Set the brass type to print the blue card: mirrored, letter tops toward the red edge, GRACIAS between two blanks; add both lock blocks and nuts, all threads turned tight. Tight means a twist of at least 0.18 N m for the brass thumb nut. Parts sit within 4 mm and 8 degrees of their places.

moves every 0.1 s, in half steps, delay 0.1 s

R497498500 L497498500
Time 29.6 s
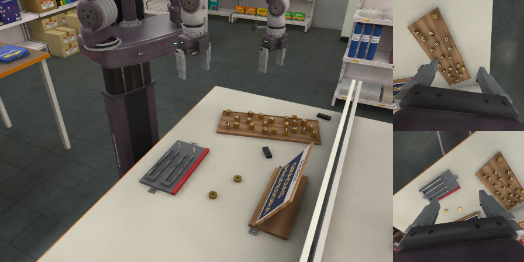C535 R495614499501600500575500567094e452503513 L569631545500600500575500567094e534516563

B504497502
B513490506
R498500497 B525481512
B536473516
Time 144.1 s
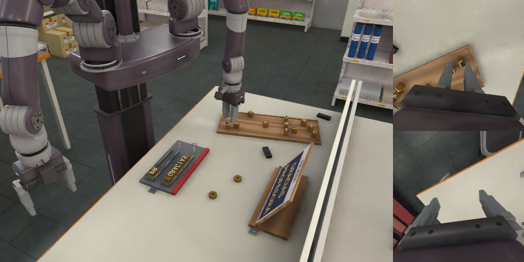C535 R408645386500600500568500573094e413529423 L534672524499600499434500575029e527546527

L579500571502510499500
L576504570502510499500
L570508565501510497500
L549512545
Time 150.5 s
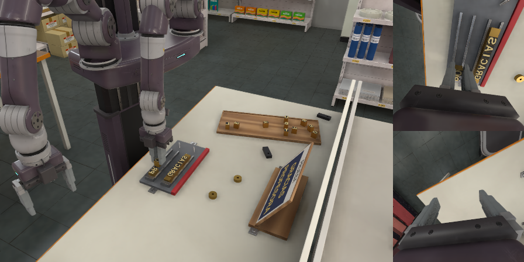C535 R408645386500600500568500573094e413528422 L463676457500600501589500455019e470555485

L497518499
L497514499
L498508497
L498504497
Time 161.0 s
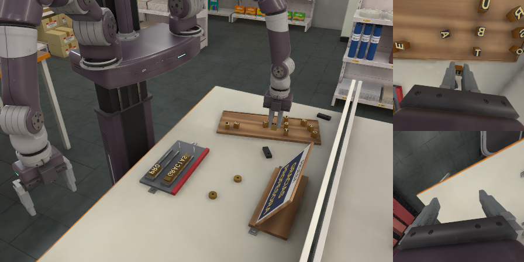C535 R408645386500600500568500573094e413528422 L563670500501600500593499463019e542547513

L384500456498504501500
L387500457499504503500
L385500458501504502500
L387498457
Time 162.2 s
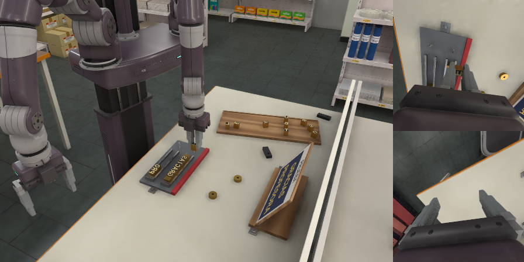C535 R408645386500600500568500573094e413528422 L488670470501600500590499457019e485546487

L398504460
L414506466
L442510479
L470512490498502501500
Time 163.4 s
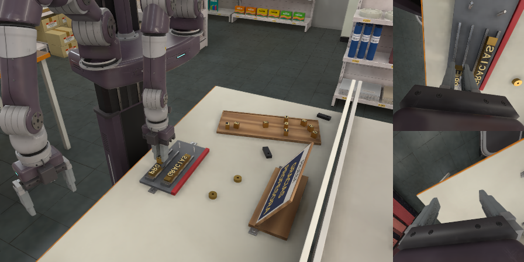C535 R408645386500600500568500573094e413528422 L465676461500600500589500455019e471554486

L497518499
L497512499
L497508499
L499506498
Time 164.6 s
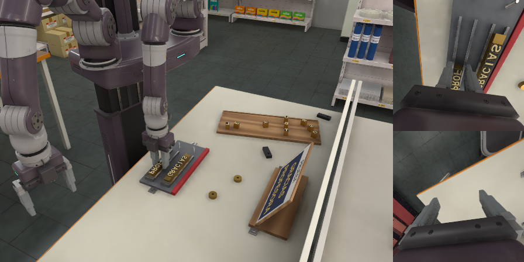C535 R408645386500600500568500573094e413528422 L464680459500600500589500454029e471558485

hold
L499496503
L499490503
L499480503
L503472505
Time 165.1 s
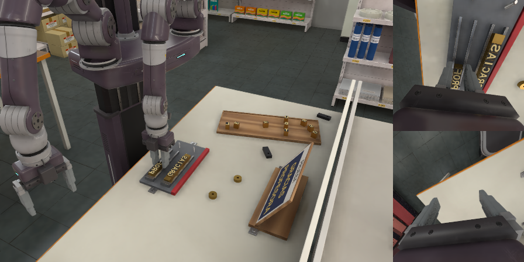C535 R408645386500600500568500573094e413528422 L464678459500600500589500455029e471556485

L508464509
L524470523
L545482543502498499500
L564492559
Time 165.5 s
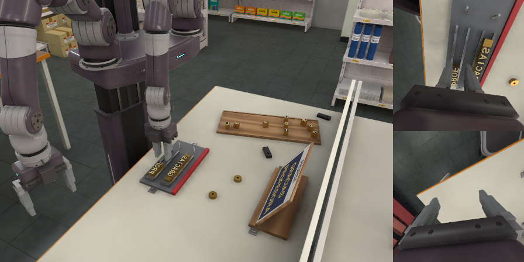C535 R407645386500600500568500573094e413528422 L470673464500600500589500455029e474549487

L575498569
L580500573
L583498573500498500500
Re498502497 L580498573e571494536
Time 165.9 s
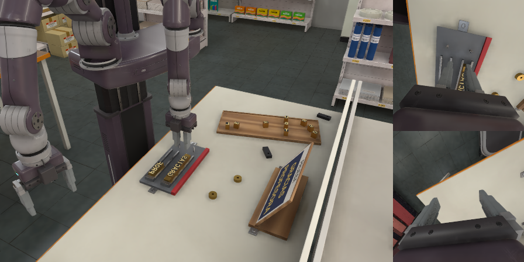C535 R408645386500600500568500573094e413528422 L489672481500600500590500456029e487546489

L580500573e575498541
Re500500500 L581498570e577498530
L582498572e583498531
L582498572500498500500e587500538
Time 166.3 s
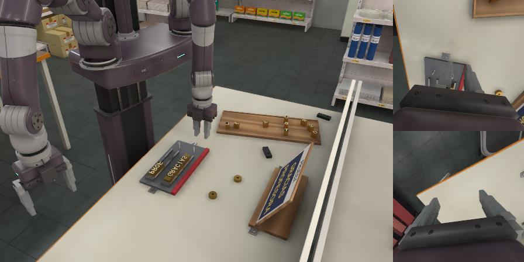C535 R408645386500600500568500573094e413528422 L505672494500600500590500456029e505545496

L580500573e590500543
L580500573e588502551
L580500573e586502560
L581502570e583504566
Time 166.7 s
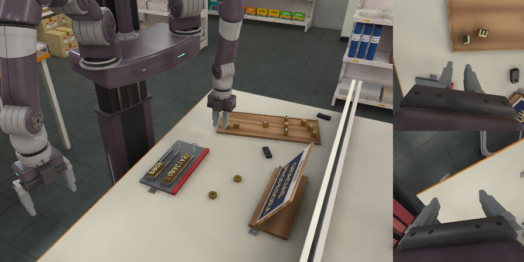C535 R408645386500600500568500573094e413528422 L523672510499600500590501457029e526545508

L576508566501498497500e573508565
L561510554e557512554
L540512534
L519510516
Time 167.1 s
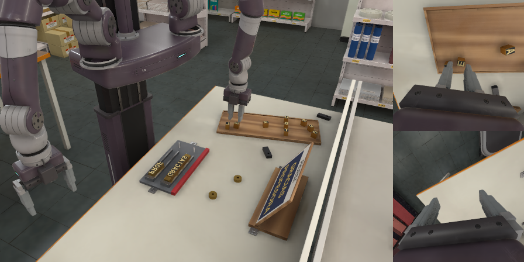C535 R408645386500600500568500573094e413528422 L536675522499600500591500458029e539548520

L508506505
hold
hold
hold
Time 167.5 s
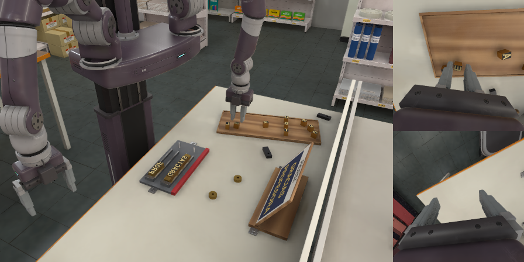C535 R408645386500600500568500573094e413528422 L537675522500600500591500458029e539549521

L500504504
L501512506
L500518504
L499518503
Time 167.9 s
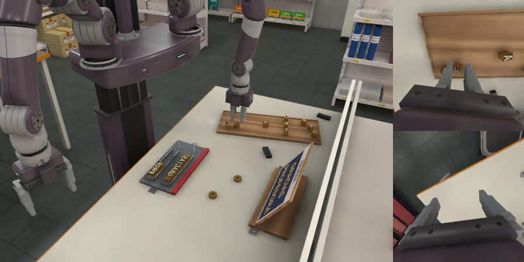C535 R408645386500600500568500573094e413528422 L537678522500600500591500458029e540551521

L499514503
L499510503
L499508503
hold
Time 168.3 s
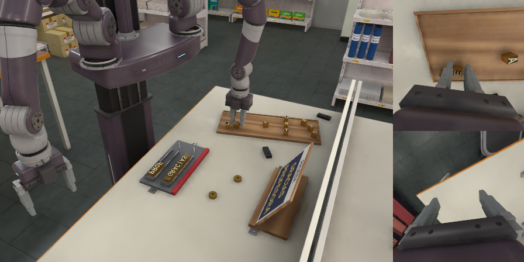C535 R408645386500600500568500573094e413528422 L537681522500600500591500458029e541554520

hold
L499498503500500500471
hold
hold
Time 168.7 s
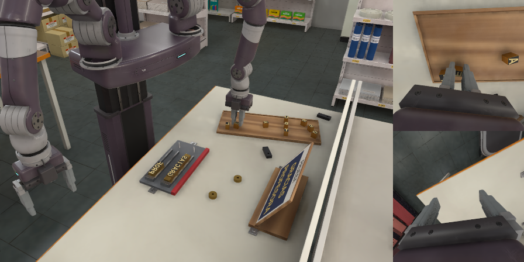C535 R408645386500600500568500573094e413528422 L537681522500600500591500458019e541554520

hold
L501498502
L501488502
L499474503
L498460501
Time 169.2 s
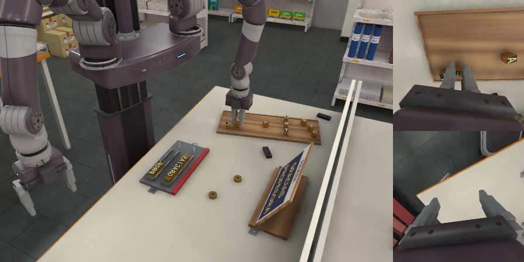C535 R408645386500600500568500573094e413528422 L537678522500600500591500458019e540551520

L494454499
L480464487
L462478472
L441488454
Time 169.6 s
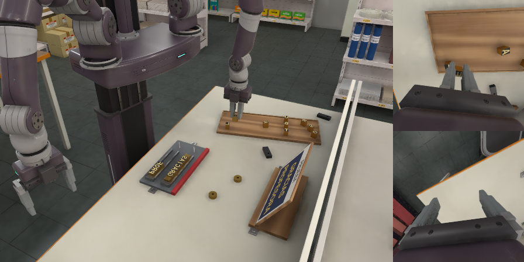C535 R408645386500600500568500573094e413528422 L532671519500600501591500458019e534544517

L427496442
L419500437498502501500
L417500434
L417500434
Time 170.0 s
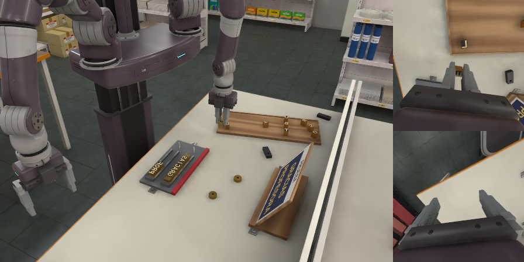C535 R408645386500600500568500573094e413528422 L513670503501600501590499457019e516543503

L417500434498502501500
L420498434
L419498433
Re501502502 L419500433e421502464
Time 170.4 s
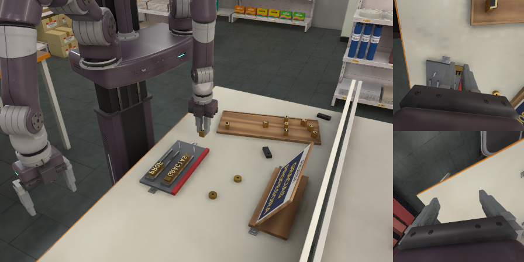C535 R408645386500600500568500573094e413528422 L497670490501600500590499456019e496543494

L419500433498502501500
Re500500500 L418500431e427508488
L418498431e431512495
Re499500498 L421502433e439518496
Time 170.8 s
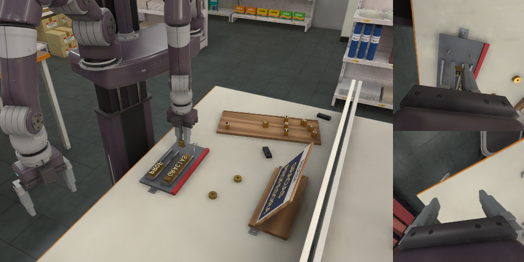C535 R408645386500600500568500573094e413528422 L477670473501600500590499455019e481545489

L427508439498502501500
L448512457
L472512477
L488506491
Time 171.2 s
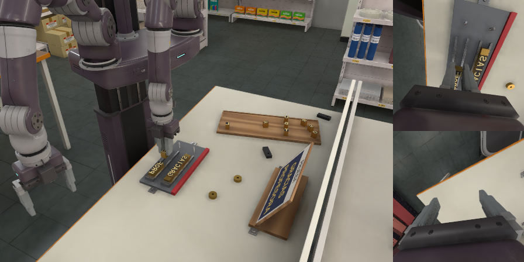C535 R407645386500600500568500573094e413528422 L467673465500600500589500455019e473550488

hold
hold
hold
L500508500
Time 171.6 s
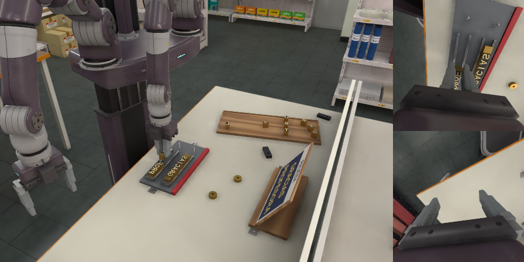C535 R408645386500600500568500573094e413528422 L467673465500600500589500455019e472550488

L500516500
L500520500
L500522500
L499518498
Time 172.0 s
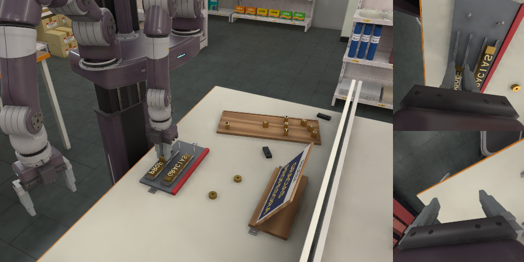C535 R408645386500600500568500573094e413528422 L467678465500600500589500455019e472554487

L497514499
L497508499
L499504498
L499502498
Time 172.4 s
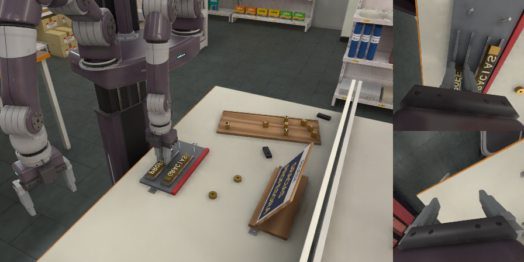C535 R408645386500600500568500573094e413528422 L466680464500600500589500455019e472557486

hold
hold
hold
L500498500
hold
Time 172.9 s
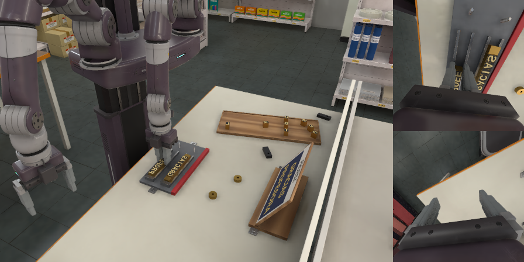C535 R408645386500600500568500573094e413528422 L466680464500600500589500455019e472557486

hold
hold
L499498503
hold
hold
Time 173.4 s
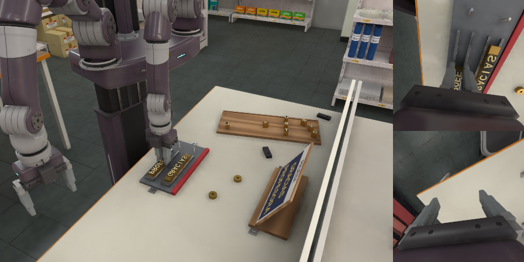C535 R408645386500600500568500573094e413528422 L466680464500600500589500455019e472557486

hold
L501498502500500500510
L500500500
hold
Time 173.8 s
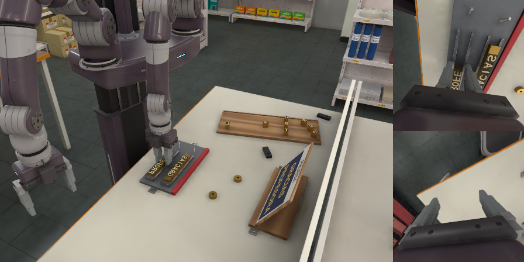C535 R408645386500600500568500573094e413528422 L466680464500600500589500455029e472557486

L498500501
hold
L499498503
L499494503
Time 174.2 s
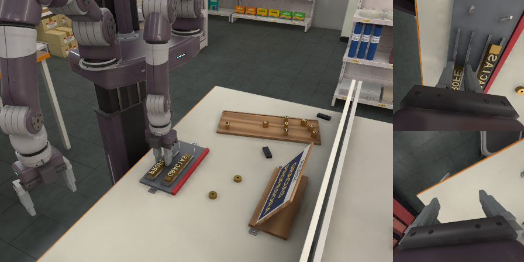C535 R408645386500600500568500573094e413528422 L466680463500600500589500455029e472557486

L501484502
L502474503
L505466504
L514466508500502500500
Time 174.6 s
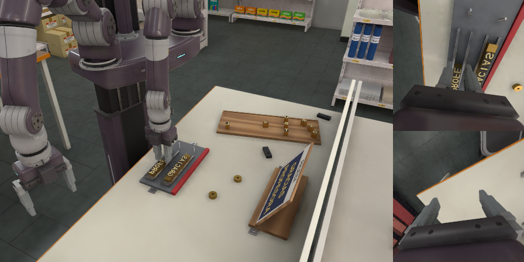C535 R408645386500600500568500573094e413528422 L467675463500600500589500455029e472552487

L539476518500506500500
L568490526500510500500
L595496536500514500500
L616498544500518500500
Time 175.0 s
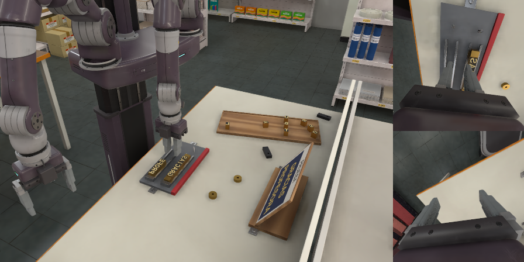C535 R407645386500600500568500573094e413528422 L480672468500600500586500449029e483548488

L623500547500520500500
L624500548502520499500
L624498548502520499500
L625498547499520498500
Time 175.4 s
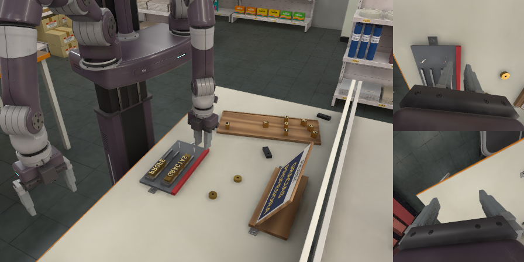C535 R408645386500600500568500573094e413528422 L507672478499600500577501436029e505547491

L624500546499518498500
L624500546500518500500
L624498546500520500500
L627498546499520498500
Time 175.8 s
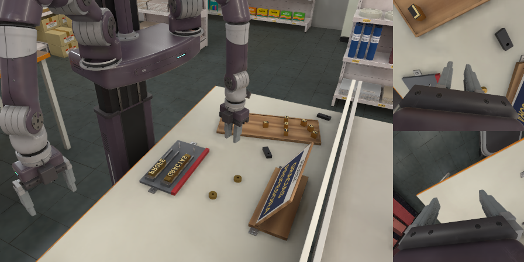C535 R408645386500600500568500573094e413528422 L534672487499600500567500426029e527547500

L628500548501518497500
L627500546501518497500
L625498547501520497500
L627498546502520499500
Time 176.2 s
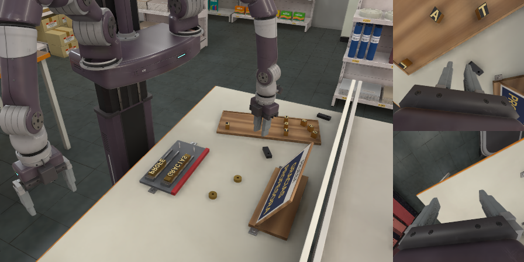C535 R408645386500600500568500573094e413528422 L562672497500600500556500417029e543550513

L627498546502520499500
L628500548499520498500
L627500546499518498500
L622500545501518497500
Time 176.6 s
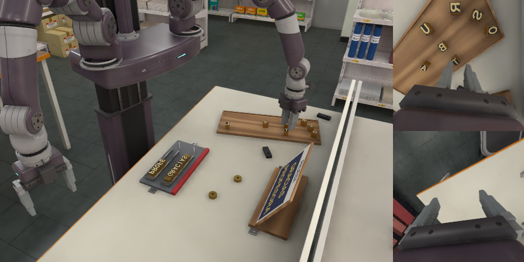C535 R408645386500600500568500573094e413528422 L589672506499600499543500410029e555557524

L610504541501516497500
L592510535501514497500
L560512524501510497500
L531512512
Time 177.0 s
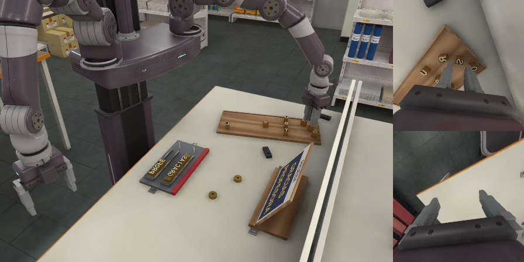C535 R408645386500600500568500573094e413528422 L608674513499600500534500406029e561569531

L512506504
hold
hold
L498500501
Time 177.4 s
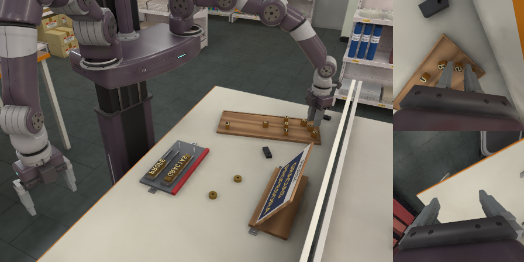C535 R408645386500600500568500573094e413528422 L610675514500600500533500406029e561571531

hold
hold
L498502501
L497508499
